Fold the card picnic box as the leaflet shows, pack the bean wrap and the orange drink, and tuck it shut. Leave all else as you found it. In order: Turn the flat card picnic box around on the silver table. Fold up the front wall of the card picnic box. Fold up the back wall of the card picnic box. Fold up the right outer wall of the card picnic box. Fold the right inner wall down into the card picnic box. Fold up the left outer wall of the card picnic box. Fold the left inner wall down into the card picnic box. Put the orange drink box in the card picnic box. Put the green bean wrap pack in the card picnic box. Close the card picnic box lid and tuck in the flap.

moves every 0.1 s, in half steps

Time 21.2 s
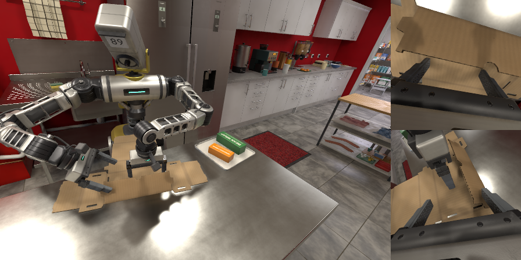C529 R436619370571566525522513403110e335592393 L462630381495599513406500465110e512581428

R492552530491490511500
R496536514497494508500
R494512508499496504500
R485478526497494498500
R472456546494488491500
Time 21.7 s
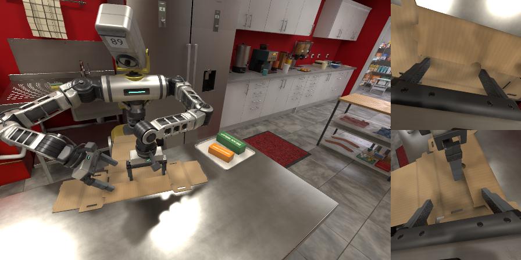C529 R434624376567570524527507404110e332591395 L462630381495599513406500465110e512581428

R454464558486480486500
R438486560478472483500
R429500559472468481500
R431504553471470483500
R456504533482480488500
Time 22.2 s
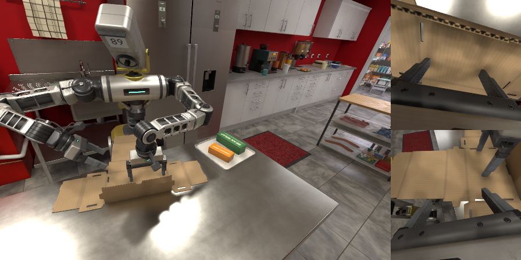C529 R418619391571565526548482414110e315579411 L462630381495599513406500465110e512581428

hold
hold
hold
hold
hold
R499502497
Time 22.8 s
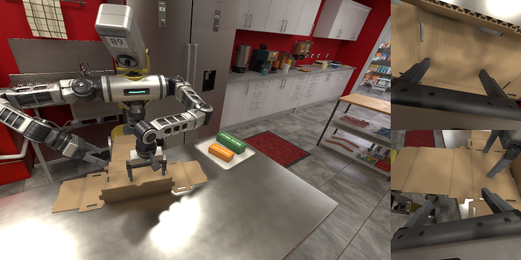C529 R416619393572564527551479417110e314577413 L462630381495599513406500465110e512581428

R499502494
hold
hold
hold
R507526519488492497500
R513552538478484493500
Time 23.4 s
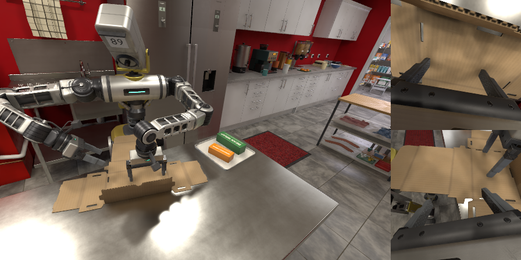C529 R416621394572564527552475418110e313577413 L462630381495599513406500465110e512581428

R519558547477482492500
R524546540480486494500
R538528530488492497500
R545506518498498499500
R534470503511508498500
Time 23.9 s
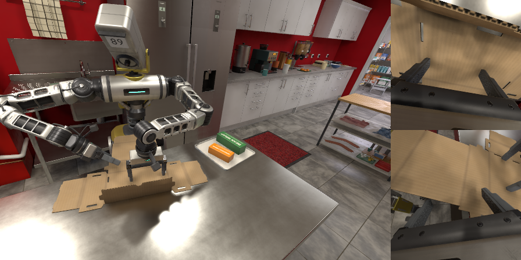C529 R423631403572564525559462429110e316584410 L462630381495599513406500465110e512581428

R515442488522516496500
R512432472533522493500
R518440459542524492500
R527460446543524490500
R531480439540522491500e525524473
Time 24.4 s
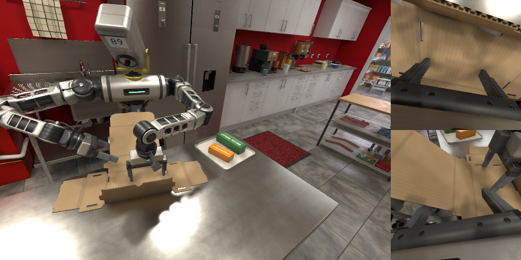C529 R428617397580552530544483412110e318584408 L463630381495599512406500466110e512581428

R534498431538520494500
R533508433534518496500
R524510453521512497500
R512506479 L498518503
hold
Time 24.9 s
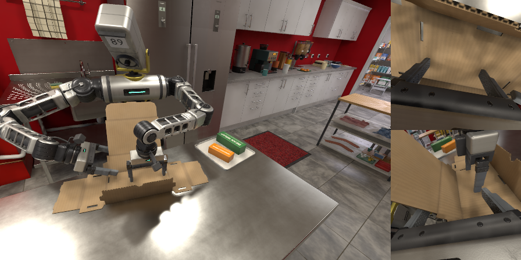C529 R434617385585542532534504406110e324591402 L463630381495599512406500465110e512581428

hold
R502502497500502500460
R502502497500502500460
R501502496500502500460
R501502496500502500460
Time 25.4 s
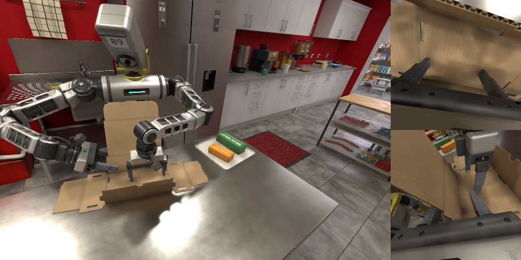C529 R434617386585542531533503406060e324591402 L463630381495599512406500465110e512581428

R501500496500500500460
R501502496500500500469
hold
hold
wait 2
L501510503500500500500
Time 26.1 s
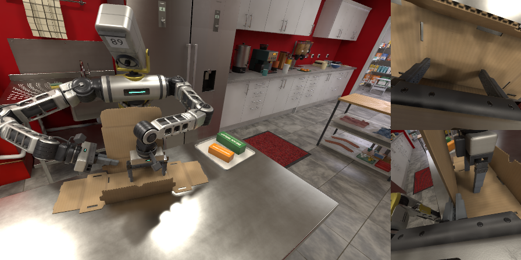C529 R435617385585542531533502406003e324591402 L463630381495599512406500465110e512581428

L517476499488508497500
L542438499474522495500
L570428499471550500500
L588450501478576504500
L597474500484590502500
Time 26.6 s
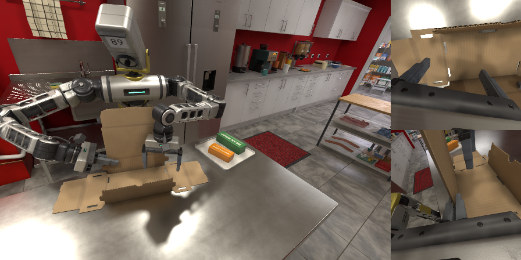C529 R434617385585542531533502406003e324591402 L479617380496600494400496507110e526575436

L592484499489596495500
L585492499494598487500
L579498497494596479500
L579502497494596477500
L578502495494596477500
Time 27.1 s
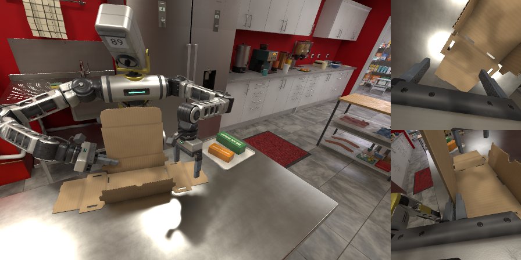C529 R434617385585542531533502406003e324591402 L501616380503599488443511581110e536573446

L578500495494596477500
L577500493494596477500
L575500495494596477500
L568500495494590479500
L544500496497558486500
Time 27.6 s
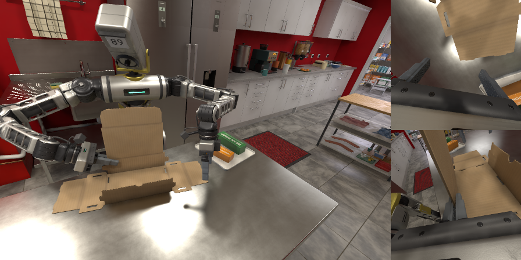C529 R434617385585542531533502406003e324591402 L519616379508597478518520596110e543572456

L516502498499522494500
hold
hold
R492498497505500489500 L496508495
R487494494510500478500 L493516493
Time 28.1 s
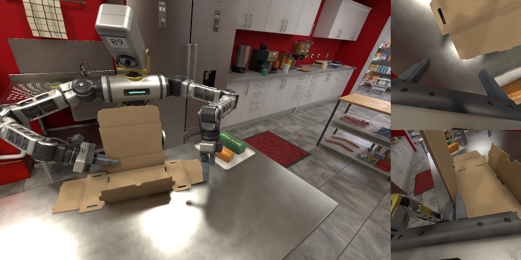C529 R434616385587537532533502406003e323591403 L521617378508597477528520594110e544572457

R484492494512500472500 L489520491
R484494494511502473500 L487518491
R491496496507502483500 L476512489
R497500498502500497500 L466506487
R504506501498500511500 L466498489507500500500
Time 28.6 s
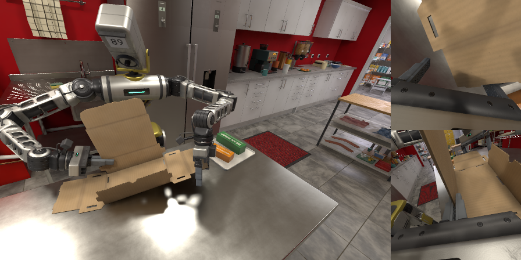C529 R431615384591523533534502406003e322593406 L515620375508597478528519594110e541574453

R512510503494500523500 L472490496514500500500
R516512506492500526500 L457488496523500498500
R516512506493500524500 L444488494532498495500
R511508502497500515500 L431480488539496492500
R504504501501500503500 L423472485540498491500e395464416
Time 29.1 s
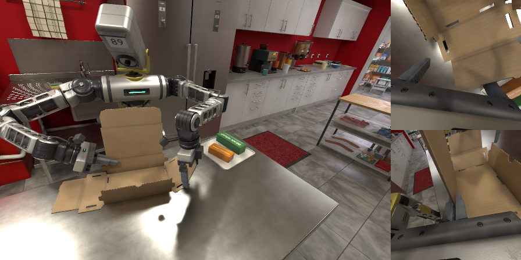C529 R434617385585542531532503405003e324590403 L502616373512599504527492596110e528569438

L419478484530522491500e404462436
L423488489519546496500e425470457
L438496492511544498500e446476473
L451500491506530499500e459484482
L464502493504520501500
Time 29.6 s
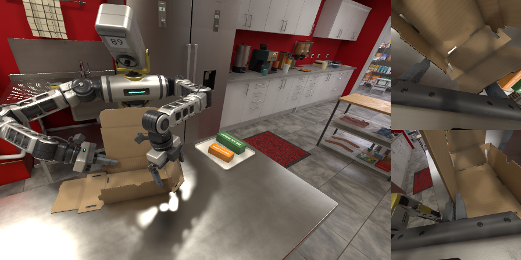C529 R434617385585542530532503405003e324590403 L486613371520597514554477581110e510562427

L470504494503514502500
L473506494501508503500
L477508492
R501502503498498499500 L489508491495488504500
R502502504494498498500 L498502489493474500500
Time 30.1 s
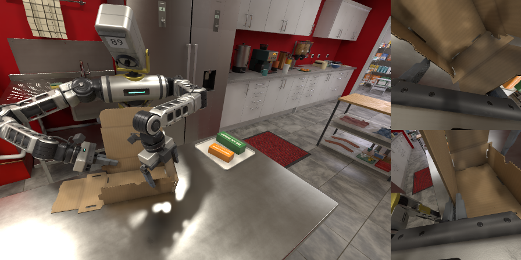C529 R434617385586542530532501405003e323590403 L481613369520597514554477581110e504562425

R501502503 L493498488493470500500
L487492487490468501500
L504476491478444504500
L526458498467414507500
L535456502470396509500
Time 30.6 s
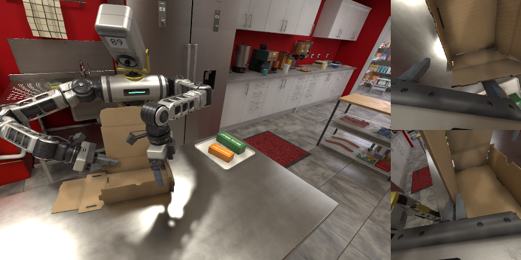C529 R434617385586542530533500406003e323590403 L483607368511599505504495600110e509560427

L533468501481398511500
L518482498491436511500
L506494499497476505500
hold
hold
